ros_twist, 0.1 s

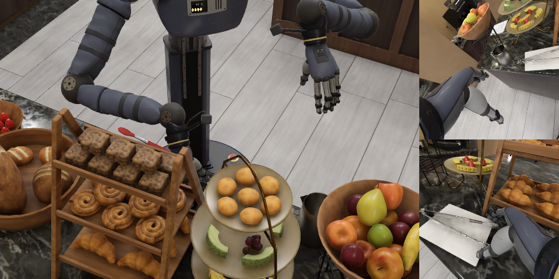R 597 -157 73, 26 42 -87, 86 -50 1, 84, tips 15 -3 125, 24 96 125, 6 97 125, -10 40 66, -21 39 60. L 527 169 280, 0 0 -100, -100 0 0, 96, tips 15 12 123, 21 -106 124, 4 -106 125, -13 -107 122, -28 -104 102. Camera 1524 -438 1249, -67 22 -71, 30 95 1

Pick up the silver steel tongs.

right_twist: {linear: {x: 0.001, y: 0.000, z: -0.005}, angular: {x: 0.00, y: 0.00, z: 0.00}}
right_gripper: {position: 0.082}
right_thumb: {thumb_x: -0.001, thumb_y: 0.021, thumb_z: 0.002}
right_index: {index_x: 0.000, index_y: -0.025, index_z: 0.000}
right_middle: {middle_x: 0.000, middle_y: -0.028, middle_z: 0.000}
right_ring: {ring_x: 0.000, ring_y: 0.000, ring_z: 0.000}
right_little: {little_x: 0.000, little_y: 0.000, little_z: 0.000}
left_twist: {linear: {x: 0.002, y: 0.002, z: -0.012}, angular: {x: 0.06, y: 0.00, z: 0.00}}
left_gripper: {position: 0.096}
left_thumb: {thumb_x: 0.000, thumb_y: -0.050, thumb_z: 0.005}
left_index: {index_x: 0.000, index_y: 0.050, index_z: 0.005}
left_middle: {middle_x: 0.000, middle_y: 0.050, middle_z: 0.000}
left_ring: {ring_x: 0.000, ring_y: 0.050, ring_z: 0.000}
left_little: {little_x: 0.000, little_y: 0.035, little_z: 0.020}
